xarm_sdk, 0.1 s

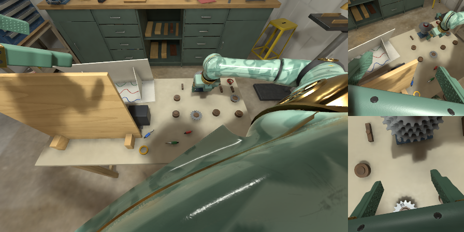R 401 -439 120, 29 -18 -94, -51 -86 0, 82. L 401 21 506, 35 -71 -61, -93 -33 -15, 110. Base. Camera 93 -40 620, 43 -30 -85, -57 -82 0
right.set_servo_cartesian([400.7, -439.0, 119.9, 179.7, -20.1, -30.7])
right.set_gripper_position(637)
left.set_servo_cartesian([401.0, 20.7, 506.1, -166.0, -51.2, -81.8])
left.set_gripper_position(850)
base.move(0.0, 0.0, 0.0)

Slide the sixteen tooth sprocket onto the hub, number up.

right.set_servo_cartesian([368.8, -404.4, 90.6, 180.0, -18.2, -28.6])
left.set_servo_cartesian([401.0, 20.8, 506.0, -165.9, -51.2, -81.9])
base.move(0.0, -0.1, 0.0)
